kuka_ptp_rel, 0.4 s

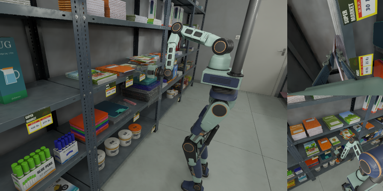R joints 14 71 29 123 -12 -96 61, 627 135 979, 99 15 2, 2 1 -100, 9. Torso joints 422. Base. Camera -66 1200 1263, 45 -81 -38, -86 -51 5

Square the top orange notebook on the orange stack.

PTP_REL {A1 -0.12, A2 0.40, A3 -0.12, A4 0.19, A5 -0.13, A6 -0.57, A7 -0.12}
GRIP(23.7)
